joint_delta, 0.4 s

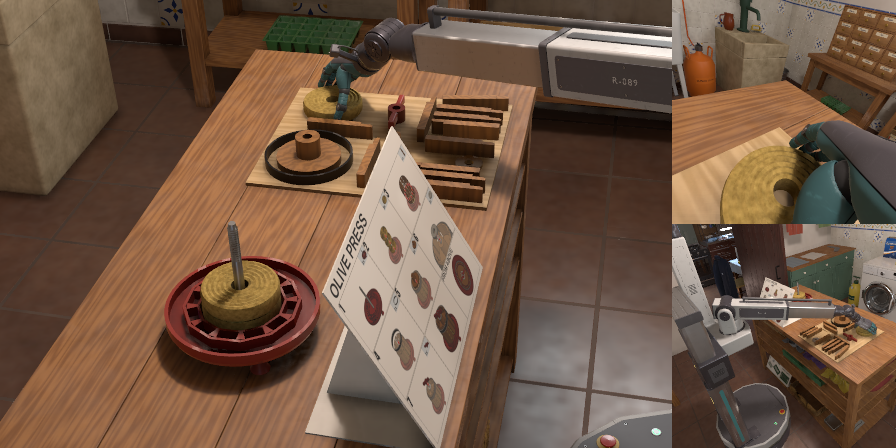R joints 29 79 265 -7 -36 46, 826 -405 30, 36 18 -92, 46 -89 1, 93, tips 16 -19 118, 22 113 113, 4 114 116, -12 116 114, -29 107 94. Torso joints 712. Base. Camera 274 1501 1137, 23 -78 -58, -97 -25 -5

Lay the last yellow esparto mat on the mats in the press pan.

R493515494499482506500t499518505i499486506m500493503r500495502l500497503 B500500500
